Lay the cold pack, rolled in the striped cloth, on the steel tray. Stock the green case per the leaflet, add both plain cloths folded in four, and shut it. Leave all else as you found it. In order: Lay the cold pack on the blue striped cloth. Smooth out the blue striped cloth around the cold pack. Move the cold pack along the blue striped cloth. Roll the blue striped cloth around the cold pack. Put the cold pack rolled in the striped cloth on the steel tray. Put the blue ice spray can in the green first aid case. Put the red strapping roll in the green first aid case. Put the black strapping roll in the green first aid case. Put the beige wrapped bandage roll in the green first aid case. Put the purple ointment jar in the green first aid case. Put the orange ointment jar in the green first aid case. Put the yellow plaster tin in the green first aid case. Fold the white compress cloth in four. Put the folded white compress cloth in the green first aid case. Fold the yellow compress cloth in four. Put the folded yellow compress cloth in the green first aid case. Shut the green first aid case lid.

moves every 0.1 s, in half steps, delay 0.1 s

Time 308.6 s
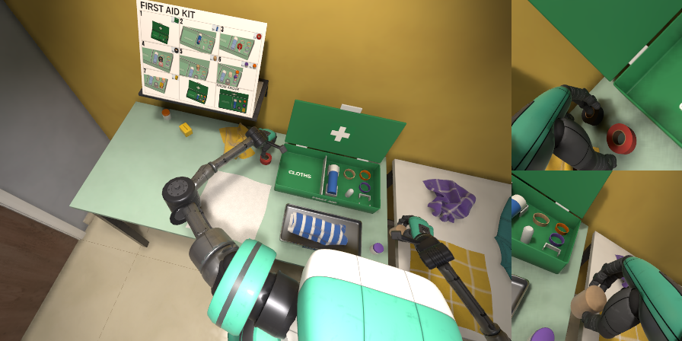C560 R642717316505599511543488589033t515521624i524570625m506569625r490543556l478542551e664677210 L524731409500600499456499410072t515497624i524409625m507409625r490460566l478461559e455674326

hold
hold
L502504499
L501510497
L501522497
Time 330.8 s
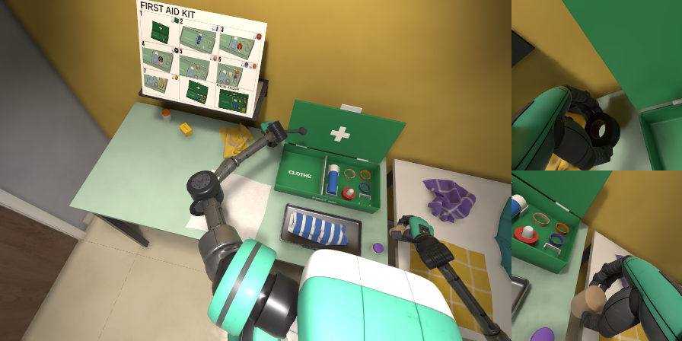C560 R642717316505599511543488589033t516521625i524570625m506568625r490543556l478542551e664677210 L532726416500600501505501400046t515484624i524423625m507422625r490458556l478459551e469677333

L546486449498524501500
L552490453499524498500
L555490457499524498500e503496503
L557492456498526501500
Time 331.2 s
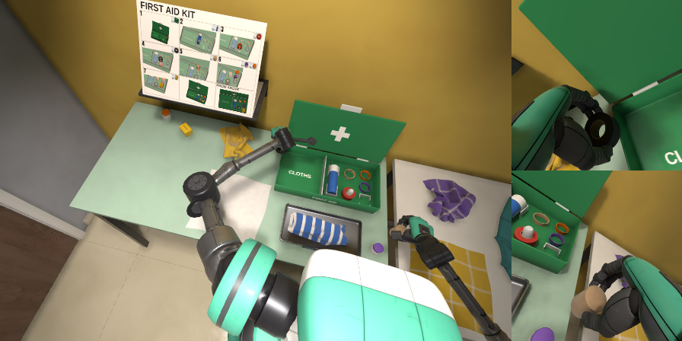C560 R642717316505599511543488589033t516521625i524570625m506569625r490543556l478542551e664677210 L543723406501600501488501401046t515484624i524423625m507422625r490458556l478459551e469677333

L560492457498526501500
L563494456500526500500
L564494458500524500500
L562496459500524500500
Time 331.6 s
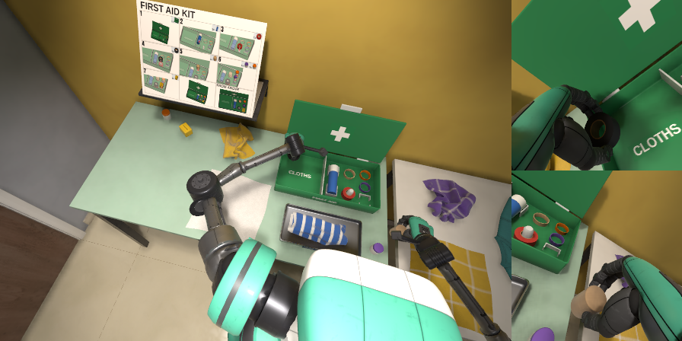C560 R642717316505599511543488589033t516521625i524570625m506569625r490543556l478542551e664677210 L554722397500600500471500404046t515484624i524423625m507422625r490458556l478459551e471678334

L563498460499526498500
L563498460499526498500
L563498460500526500500e530500507
L563500460500526500500
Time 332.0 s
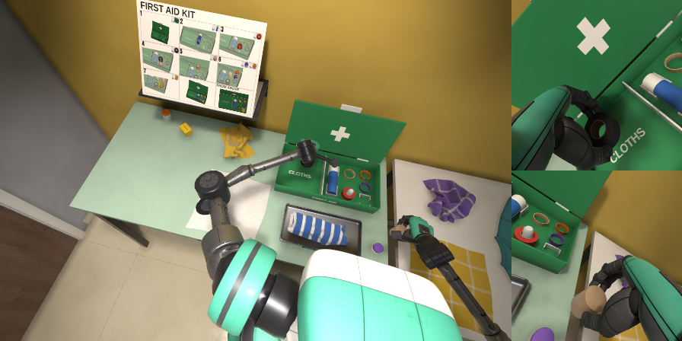C560 R642717316505599511543488589033t516521625i524570625m506569625r490543556l478542551e664677210 L568722389500600500454500411046t515484624i524423625m507422625r490458556l478459551e477679335

L563500462500526500500
L565504460500526500500
L565502462499526498500
L564504464499526498500
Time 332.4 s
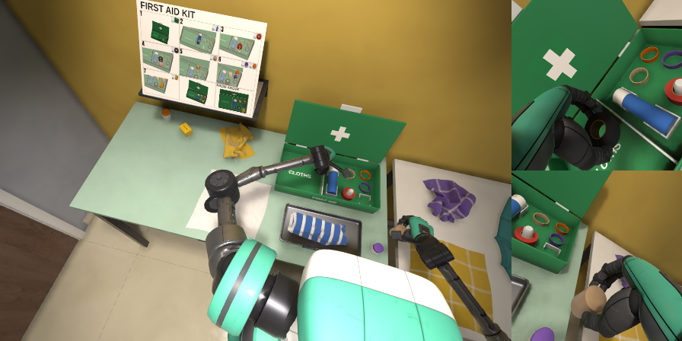C560 R642717316505599511543488589033t516521625i524570625m506569625r490543556l478542551e664677210 L583722379500600500436500423046t515484624i524423625m507422625r490458556l478459551e487681336

L564504464500528500500
L562504465500528500500
L561504467502526499500e543498503
L561508469502524499500e545498502
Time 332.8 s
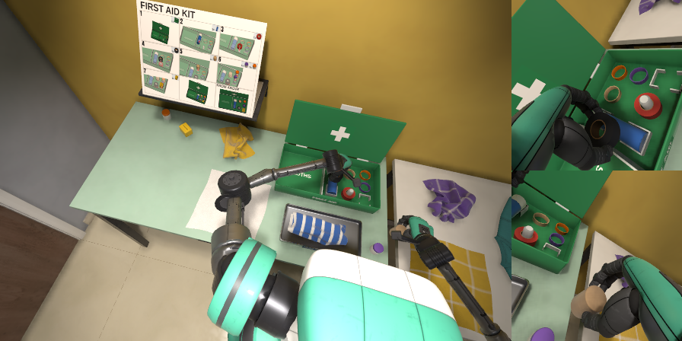C560 R642717316505599511543488589033t516521625i524570625m506569625r490543556l478542551e664677210 L597723372500600499422500438046t515484624i524423625m507422625r490458556l478459551e496681337

L558512472500522500500
L557524475499520498500
L551536477499518498500
L538534481500512500500
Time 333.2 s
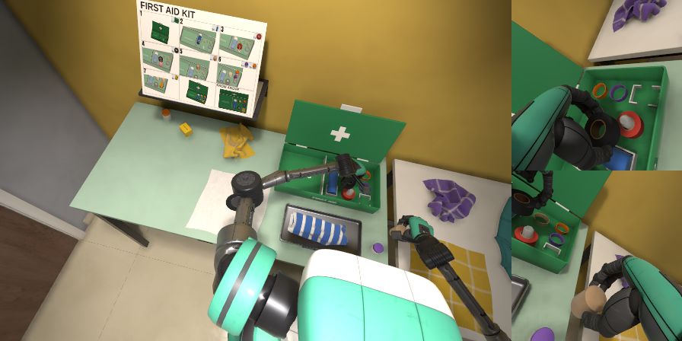C560 R642717316505599511543488589033t516521625i524570625m506569625r490543556l478542551e664677210 L609727366500600499413500451046t515484624i524423625m507422625r490458556l478459551e507683336

L524522490502508499500
L511510496
hold
hold
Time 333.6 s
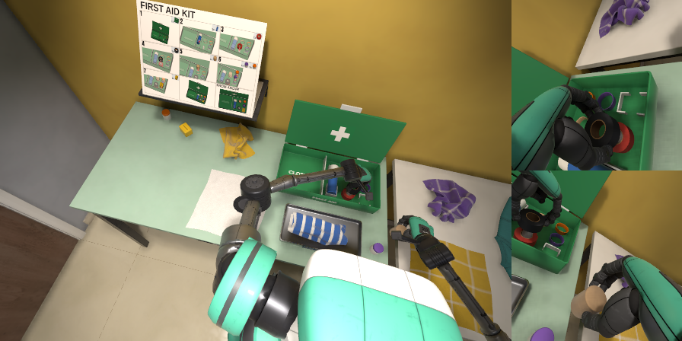C560 R642717316505599511543488589033t516521625i524570625m506569625r490543556l478542551e664677210 L614732364500600500410500456046t515484624i524423625m507422625r490458556l478459551e510684335

hold
L499500498
L499502498
L497506499
L498510501
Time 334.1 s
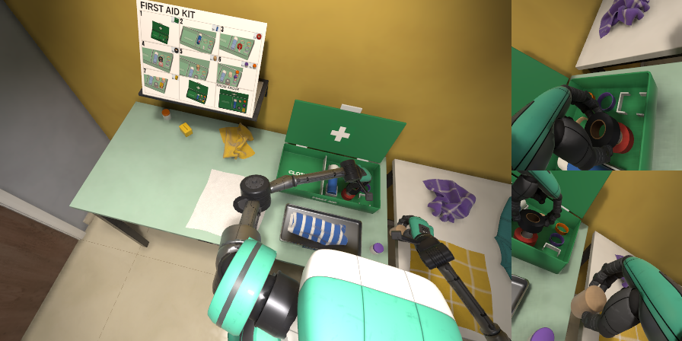C560 R642717316505599511543488589033t516521625i524570625m506569625r490543556l478542551e664677210 L614732364500600500410500456046t515484624i524423625m507422625r490458556l478459551e509684335

L498510501500498500500
L497510499
L499510498
L500510500
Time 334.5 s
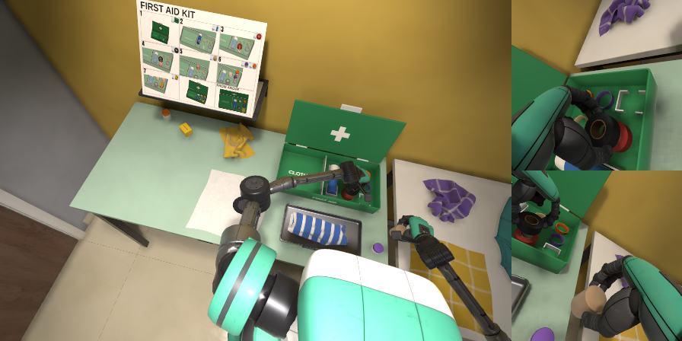C560 R642717316505599511543488589033t516521625i524570625m506569625r490543556l478542551e664677210 L614734364500600500411500455046t515484624i524423625m507422625r490458556l478459551e509685334

L500510500
L500510500
L500510500
L500510500t499483498m500508499r500499499
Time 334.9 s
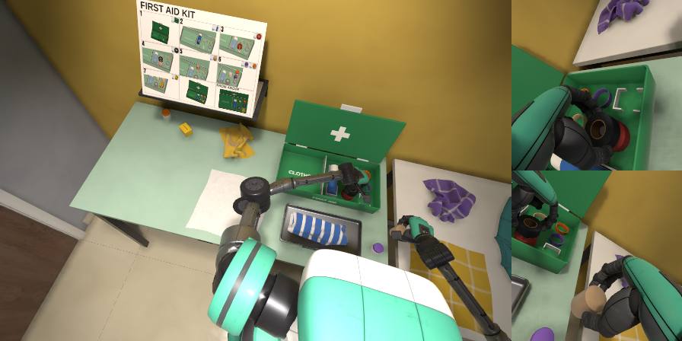C560 R642717316505599511543488589033t516521625i524570625m506569625r490543556l478542551e664677210 L614737364500600500411500455046t515484624i524423625m507422625r490458556l478459551e509686334

L500510500
L498510501
L498510501
L498510501
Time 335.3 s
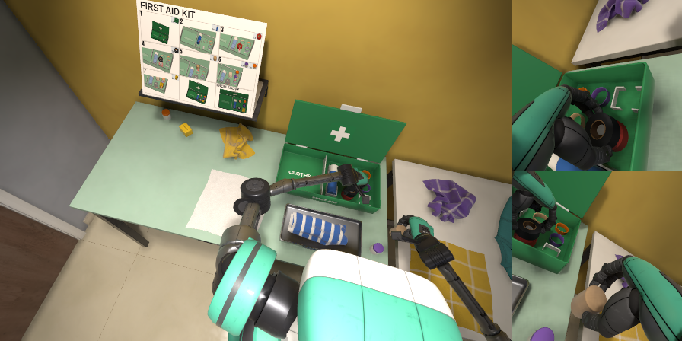C560 R642717316505599511543488589033t516521625i524570625m506569625r490543556l478542551e664677210 L614739364500600500411500455046t514484625i524423625m507422625r490457556l478459551e509687333

L500510500
L500510500
L501508502t501483497
L498508501
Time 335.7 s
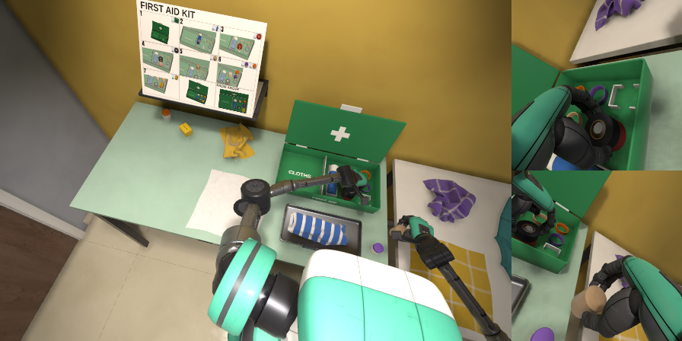C560 R642717316505599511543488589033t516521625i524570625m506569625r490543556l478542551e664677210 L614741364500600500411500455046t514484625i524423625m507422625r490457556l478459551e510688333

L500500500
hold
hold
L498500501
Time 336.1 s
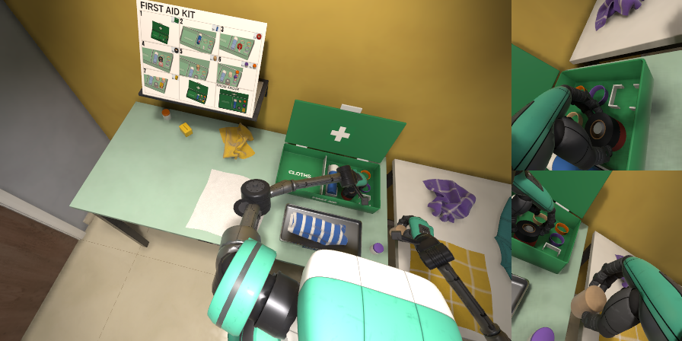C560 R642717316505599511543488589033t516521625i524570625m506569625r490543556l478542551e664677210 L614741364500600500411500455046t514484624i524423625m507422625r490457556l478459551e510688333

hold
hold
L499498503498500501500t501491499i499505499m500505499
Lt500499500i500501500m500501500
Rt501521495i498490498m500493498 Lt500501500i500499500m500499500
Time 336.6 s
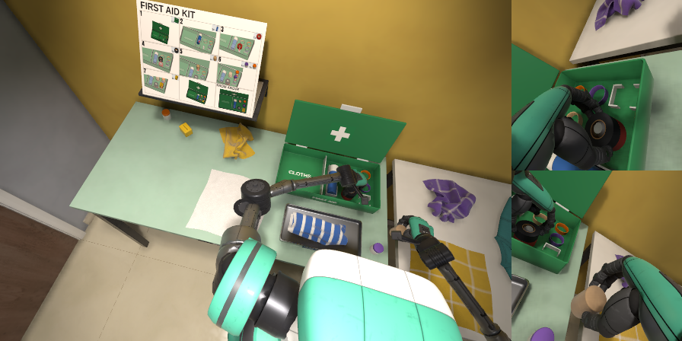C560 R642717316505599511543488589033t516521625i524570625m506569625r490543556l478542551e664677210 L614741364500600499411500455047t515485625i524422625m507422625r490457556l478459551e510688333

L500496500t499501500i500498500m500498500
Lt499501500i500498500m500497500
L500498500t499502500i500497500m500497500
Lt500506500i500495500m500495500r500501502l500501501
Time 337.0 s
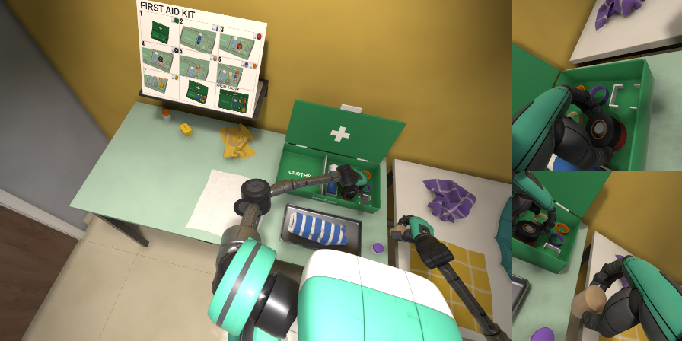C560 R642717316505599511543488589033t515522625i523570625m506569625r490543556l478542551e664677210 L614740364500600499411500455052t514487625i524420625m507419626r490457556l478459551e510688333

Lt500505500m500497500r500502506l501502505
Lr500501505l500501504
Lr500501503l500501503
L500498500r500500502l500500502
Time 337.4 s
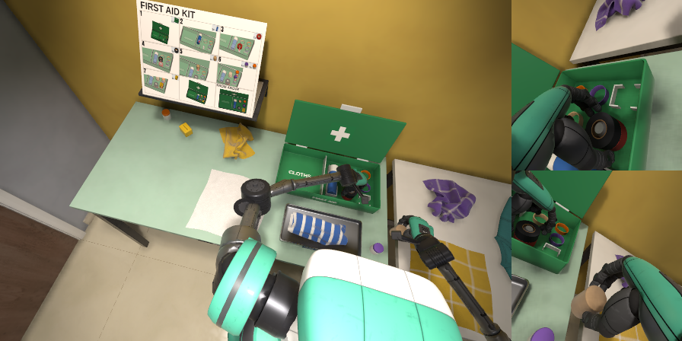C560 R642717316505599511543488589033t515522625i523570625m506569625r490543556l478542551e664677210 L614740364500600499411500455060t514491625i524415625m507416626r490459561l478460555e510688333

L500490500t501500500
L500476500r500500502l501500502
L499456498502502499500r500500502
L497442497l500500502
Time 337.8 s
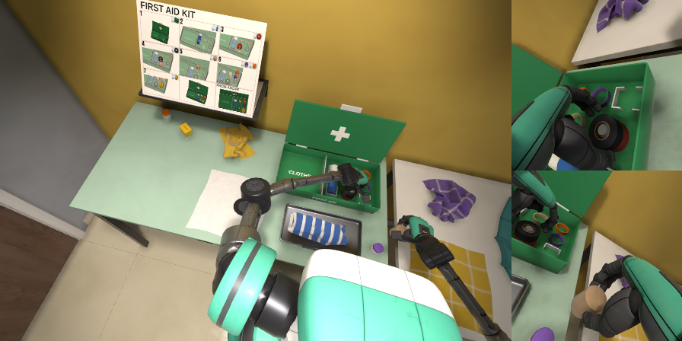C560 R642717316505599511543488589033t515522625i523570625m506569625r490543556l478542551e664677210 L614737364500600499411500455061t515491625i524415625m507416626r490459563l479461557e510687333

L482438497500504500500r500500502l500500502
L465440501500504500500
L451454504501506502500
L444466504501506502500r500501501
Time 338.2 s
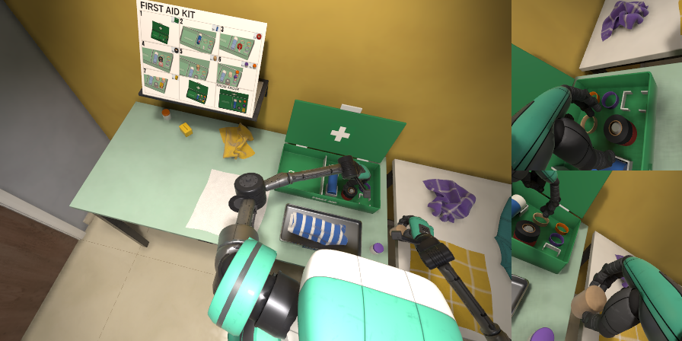C560 R642717316505599511543488589033t515522625i523570625m506569625r490543556l478542551e664677210 L607723364500600501409500458061t515491625i524415625m507416626r490459565l478461559e503682336

L441474505498508501500
L439480507498508501500
L438484510498508501500e442486502
L434488509498508501500
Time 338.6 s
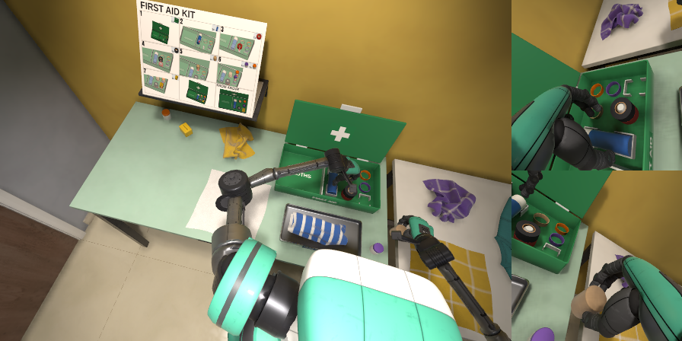C560 R642717316505599511543488589033t515522625i523570625m506569625r490543556l478542551e664677210 L594719366500600500407500463061t515491625i524415625m507416626r490460566l478461559e490680337

L428490511500508500500
L428494511500506500500
L444496510498504501500
L466498507498504501500
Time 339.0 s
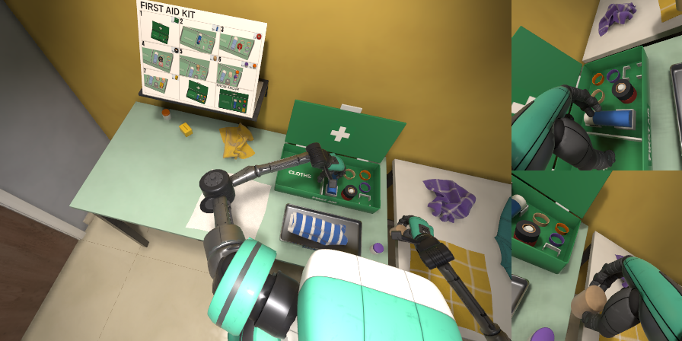C560 R642717316505599511543488589033t515522625i523570625m506569625r490543556l478542551e664677210 L580717368500600500405501468061t515491625i524415625m507416626r490460566l478461559e478679335

L486498502
L496500501
hold
hold
R497498509 L496500499
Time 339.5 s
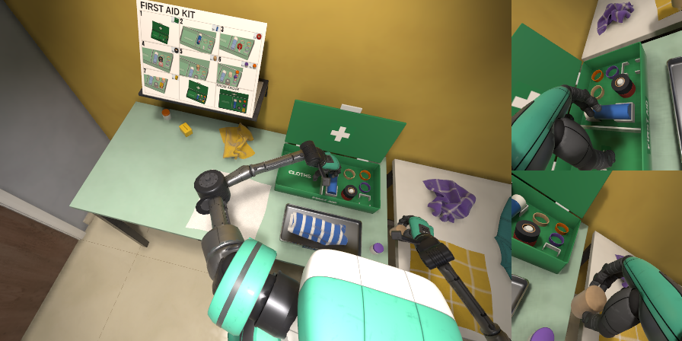C560 R642717316505599511543488589033t515522625i523570625m506569625r490543556l478542551e664677210 L578717368500600500405500469061t515491625i524415625m507416626r490460566l478461559e476679335

R494498521 L490498501
R490500541500498500500 L480500502500502500500
R490500558500496500500 L472500505
R486500568 L468500504500502500500
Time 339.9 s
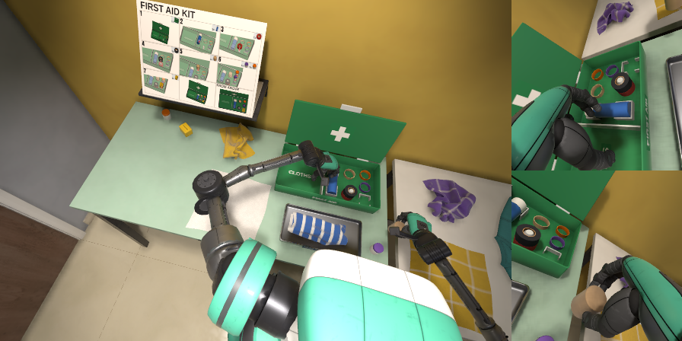C560 R641717322504599511543488590033t515522625i523570625m506569625r490543556l478542551e663682218 L575717369500600500405500469061t515491625i524415625m507416626r490460566l478461559e473678334

R485498568501498497500 L468500504500504500500
R484498566501496497500 L468500504
R484498566 L468498504501502502500
R483498564502496499500 L467498502501502502500
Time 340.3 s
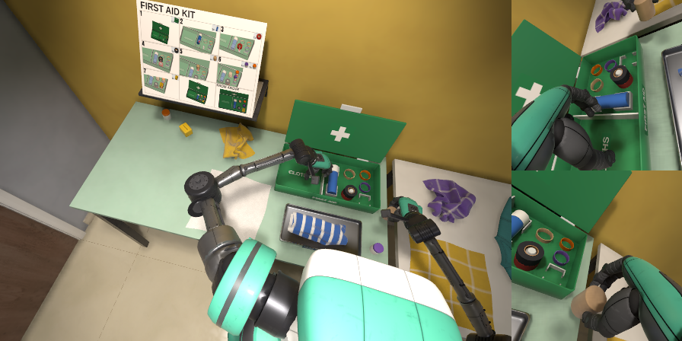C560 R638717336505599511540488591033t515522625i523570625m506569625r490543556l478542551e658687233 L569717370500600500404500471061t515491625i524415625m507416626r490460566l478461559e467677332

R481500565 L467500502500504500500
R479500566500496500500 L468500504
R478500566500496500500 L468500504498502501500
R478500566502496499500 L468500504498504501500
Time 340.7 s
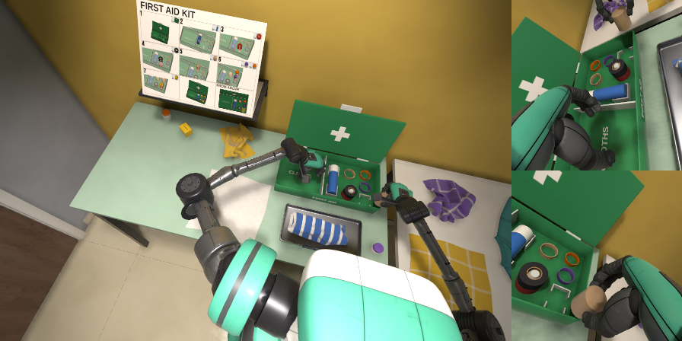C560 R634717349504599510538489592033t515522625i523570625m506569625r490543556l478542551e654689243 L563717370500600501404500473061t515491625i524415625m507416626r490460566l478461559e463676330

R478502566502496499500e472494556 L468500504
R477504564502496499500e469490554 L470498504500502500500
R477504564502496499500e467492553 L468498504500502500500
R477504564502494499500 L468498504500504500500
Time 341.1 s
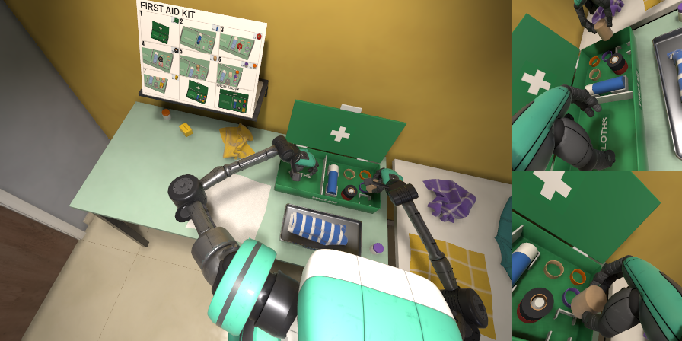C560 R629718365504599511535489593033t515522625i523570625m506569625r490543556l478542551e646687259 L555717371500600500403500475061t515491625i524415625m507416626r490460566l478461559e457674327

R479506564 L467502502
R483508563502496499500 L468500504500502500500
R485512562 L468500504500502500500
R486522561 L468498504500504500500
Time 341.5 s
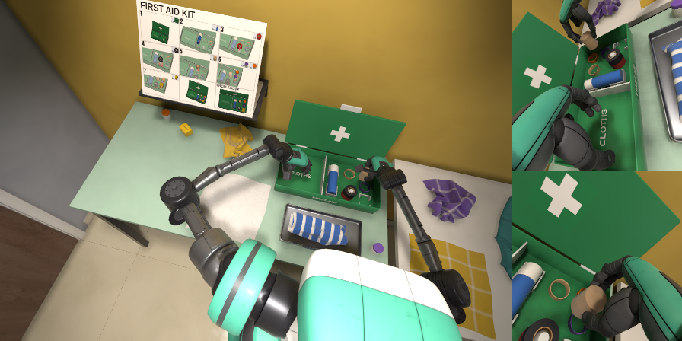C560 R624720378504599511531489594033t515522625i523570625m506569625r490543556l478542551e637685270 L548717372500600500403500477061t515491625i524415625m507416626r490460566l478461559e452672325

R488532561 L470500504
R491544549 L470500504
R497550535 L470500504500502500500
R499544517 L475498502
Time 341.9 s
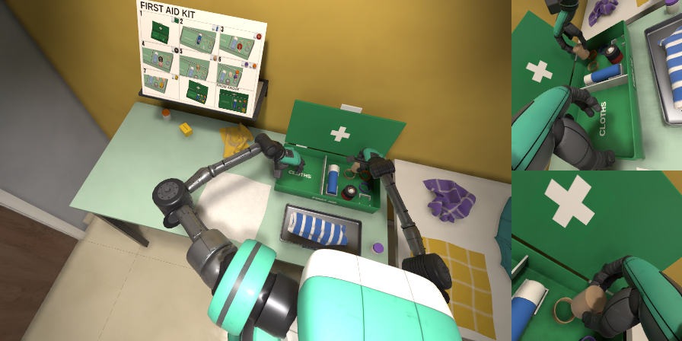C560 R622728390504599511531489594033t515522625i523570625m506569625r490543556l478542551e625683278 L541717373500600500402500479061t515491625i524415625m507416626r490460566l478461559e448670322

R500530506 L485498501
R501516502
R502506499
hold
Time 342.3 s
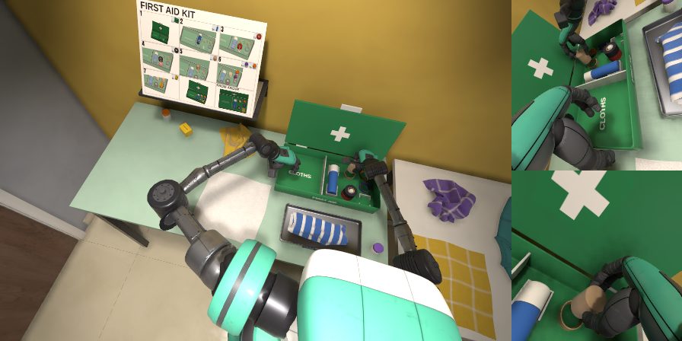C560 R622733392504599511531488594033t515522625i523570625m506569625r490543556l478542551e623684278 L539717373500600500402500480061t515491625i524415625m507416626r490460566l478461559e447669321

hold
R499500498
R499502496501500502500
R499508492 L499500498500502500500
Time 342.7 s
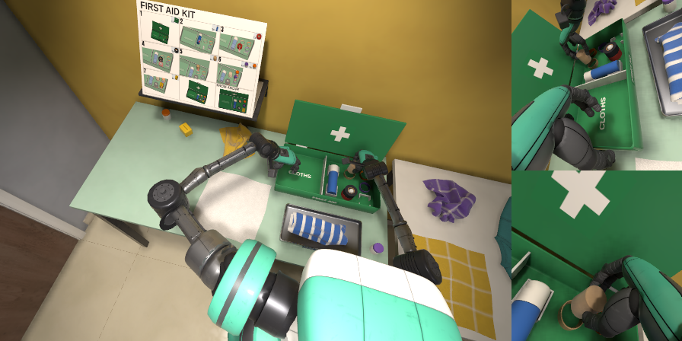C560 R622733391504599511531488594033t515522625i523570625m506569625r490543556l478542551e624684278 L539717373500600500402500479061t515491625i524415625m507416626r490460566l478461559e447669321

R499512490
R498516492
R501516496
R499512498
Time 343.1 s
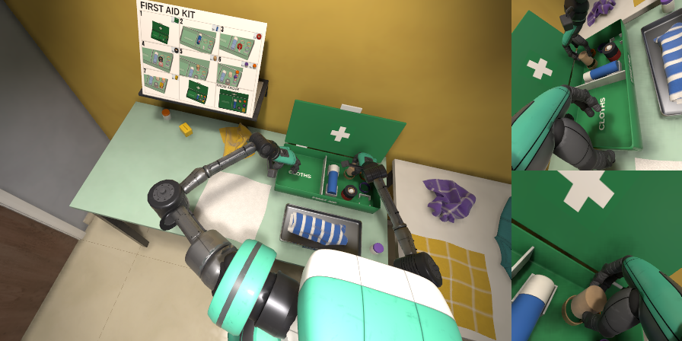C560 R622737390504599512531488594033t515522625i523570625m506569625r490543556l478542551e624686277 L539717373500600500402500480061t515491625i524415625m507416626r490460566l478461559e447669321

R500506500
R500502500
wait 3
R499502498
R499504498
